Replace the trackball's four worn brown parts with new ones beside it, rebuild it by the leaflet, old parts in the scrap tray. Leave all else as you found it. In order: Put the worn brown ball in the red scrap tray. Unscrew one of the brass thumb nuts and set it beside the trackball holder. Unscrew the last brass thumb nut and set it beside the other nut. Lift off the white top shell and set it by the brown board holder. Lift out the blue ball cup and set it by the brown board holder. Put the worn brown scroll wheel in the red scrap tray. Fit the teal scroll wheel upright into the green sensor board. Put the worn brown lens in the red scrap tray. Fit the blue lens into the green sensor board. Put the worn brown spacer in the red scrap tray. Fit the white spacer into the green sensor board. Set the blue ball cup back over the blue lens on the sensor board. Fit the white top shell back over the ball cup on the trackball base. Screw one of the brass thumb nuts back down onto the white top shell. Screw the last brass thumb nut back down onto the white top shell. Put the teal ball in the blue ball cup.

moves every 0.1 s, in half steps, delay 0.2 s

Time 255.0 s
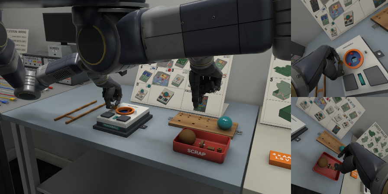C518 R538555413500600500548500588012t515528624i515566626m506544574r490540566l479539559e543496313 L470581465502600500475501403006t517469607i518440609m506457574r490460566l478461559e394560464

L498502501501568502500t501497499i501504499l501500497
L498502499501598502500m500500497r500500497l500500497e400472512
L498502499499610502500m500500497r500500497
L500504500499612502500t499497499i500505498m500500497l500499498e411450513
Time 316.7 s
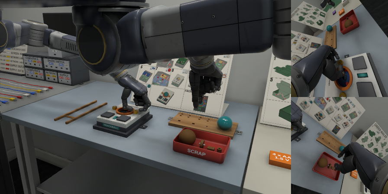C518 R538556413499600500548500588012t515528624i515566626m506544574r490540566l479539559e543496312 L492581454499600500400499505011t518471607i518435608m506456574r490460566l479460559e393519483

L498500501502404501500
L496502501502392501500t500495500i500505500
L496502499502388501500
L495502496501394502500i500505500
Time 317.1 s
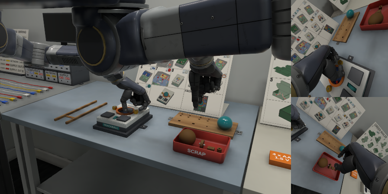C518 R538555413500600500548500588012t515528624i515566626m506544574r490540566l479539559e543496312 L491581454500600499418500443011t518471607i518435608m506456574r490460566l479461560e403537478

L495504496501414502500t500502500
L496504499501448502500t501500499i500502499m500500499r500500499l500500499e551510476
L496504499499498502500t501498498i500503498m500500497r500500497l501499498
L496504501499544502500l501500497
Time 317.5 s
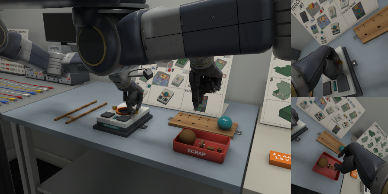C518 R539555413500600500548500588012t515528624i515566626m506544574r490540566l479539559e543496312 L491581454501600500469500405006t517468607i518439608m506457574r490460566l479461560e418542471

L498504501499582502500t501496499i501504499m500500497r500500497l501500497e425478534
L499504502501604502500t500497499m500500497r500500497l500500498
L499504502502610501500t499497499m500500497l500499498e399466530
L500504500500608500500r500499498e415450527
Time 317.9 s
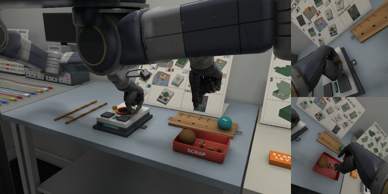C518 R538555413500600500548500588012t515528624i515566626m506544574r490540566l479539559e543496312 L491581454501600500446500416006t518468606i518439607m506456571r490460563l479461557e411540475

L498504499499598502500m500500498l500499499e441442522
L498504499500586500500
L500504500498580499500
L500502500498576499500t499497499i501506497m500499499r500499498l500500499
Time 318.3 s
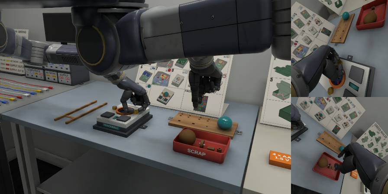C518 R538555413500600500548500588012t515528624i515566626m506544574r490540566l479539559e543496312 L492581454499600501401499485005t518468606i518439608m506456568r490459560l479460555e392528481

L500502500500576500500
L500502500500578500500t499496499i501507497m500499498r500499498l500499498
L500502500498584499500m500500497r500499498
L501502498499590498500e559516493
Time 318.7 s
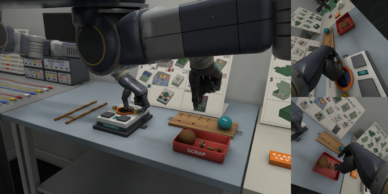C518 R538555413500600500548500588012t515528624i515566626m506544574r490540566l479539559e543496312 L492582454499600501406499534005t518468606i518439608m506456566r490458559l478460554e393526482

L501502498499600498500i501507496m500500498r499499498l500499498
L501502498500608500500e599492484
L499502496500612500500
L499502496498612499500e618466469
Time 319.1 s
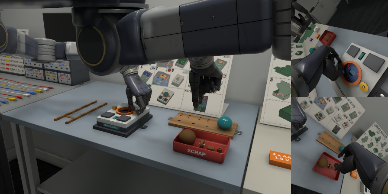C518 R538555413500600500548500588012t515528624i515566626m506544574r490540566l479539559e543496312 L492582454500600501456500590005t518467606i518439608m506455563r490457557l478458552e410529479

L499502496498614499500
L497502495500612500500t499497499i501506497e605470450
L497502495500592500500t499499500i500502499
L497502497498568501500t500501500i500499500
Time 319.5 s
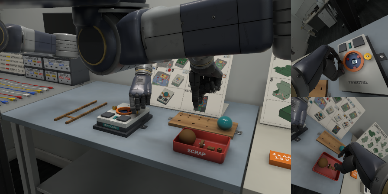C518 R538555413500600500548500588012t515528624i515566626m506544574r490540566l479539559e543496312 L492582453500600501537499593005t518467606i518439608m506455563r490457556l478458551e433522471

L497502497498538501500t500502500i500498500
L497500497500514500500t500504500i500496500
hold
Lm500500502r500501501l500501501
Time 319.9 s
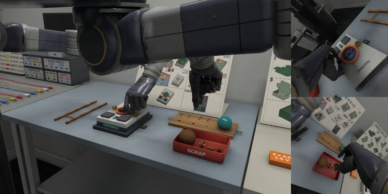C518 R539556413500600500548500588012t515528624i515566626m506544574r490540566l479539559e543496312 L492582453500600500571500570006t518468605i518438608m506455563r490457556l478458551e440521466

L499498498498498499500t499501501m500501506r500500503l501502504
L499498498500480500500m500502507r500501504l500501503
L498498499500456500500m500501507l501502505e473504519
L498496501500426500500m500500505r501503504l500500503
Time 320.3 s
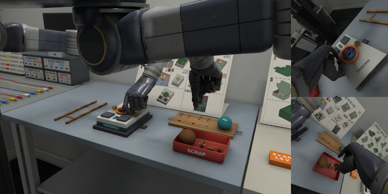C518 R538555413500600500548500588012t515528624i515566626m506544574r490540566l479539559e543496312 L492582453500600500571500570011t518471606i518435608m506456565r490458557l478459552e440521466

L499496504500402500500m500499504r500502504l500500503e418518544
L499496504498390499500l501500502
L498496501499388498500r500500502l501500502e392522541
L498496501501390498500r500500502
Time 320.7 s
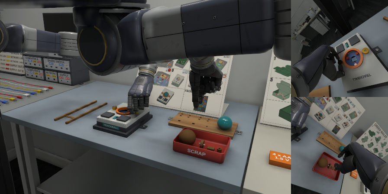C518 R539555413499600500548500588012t515528624i515566626m506544574r490540566l479539559e543496312 L492582453500600501528499596011t517472606i518435608m506457573r490460562l478460557e429523473

L496498501501390498500l500500501e393510522
L498498501499398498500r500500502l500501501
L498496501499408498500e431472513
L496498501501416498500
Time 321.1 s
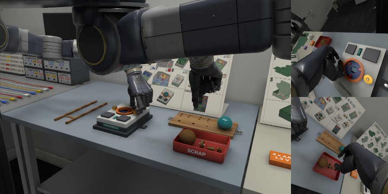C518 R538555413499600500548500588012t515528624i515566626m506544574r490540566l479539559e543496312 L492581454499600501439499580011t517472606i518435608m506456574r490460565l478460559e401526481

L496500501500424500500e468450509
L495500496498428499500e484472504
L495500496498430499500e486516498
L497500497500426500500e493568489
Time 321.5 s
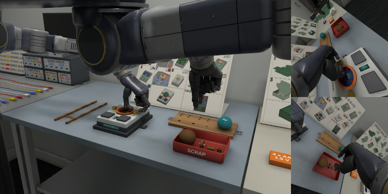C518 R538555413500600500548500588012t515528624i515566626m506544574r490540566l479539559e543496312 L492581455499600501407499537011t517472606i518435608m506456574r490460566l478461560e394519483

L498498501501420498500e510606474
L498498501501412498500e531604467
L496500501502402501500
L496502499501394502500t500495500i500505500
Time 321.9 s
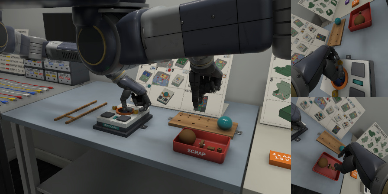C518 R538555413500600500548500588012t515528624i515566626m506544574r490540566l479539559e543496312 L492581454500600500402500482011t517472606i518435608m506456574r490460566l478461560e393531481

L496502499502390501500e603532468
L497504497502396501500i500505500
L497504497501418502500t500499500
L496504499501454502500t501500499i500502499m500500499r500499499
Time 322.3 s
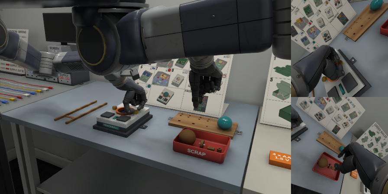C518 R538555413500600500548500588012t515528624i515566626m506544574r490540566l479539559e543496312 L491581454501600499441500419007t517469606i518438608m506456574r490460566l478461560e409543474

L496504499501502502500t502498499i501503498m500500497r500500497l501500498e501494502
L498504501499548502500e460482523
L498502501499584502500t501497499i501504498m500500497r500500497l501500497
L499502502499604502500m500500497r500500497e402474535
